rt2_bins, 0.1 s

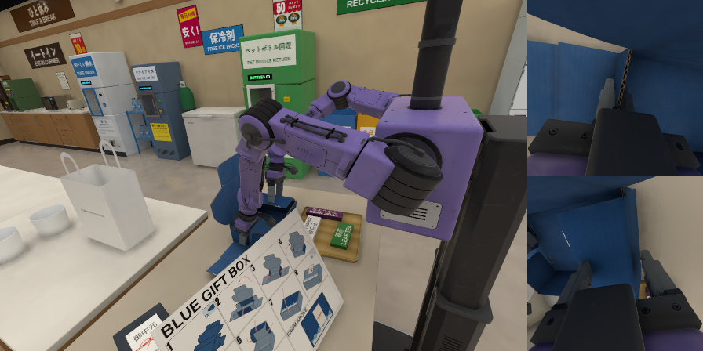R 535 -103 94, -2 26 -97, 7 -96 -26, 73. L 550 128 28, 27 2 -96, 7 -100 0, 7. Base. Camera 59 687 637, 50 -75 -43, -85 -52 -9

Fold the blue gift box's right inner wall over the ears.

0 128 129 124 122 124 127 55 128 128 128 128 128 128 240 128 128 128
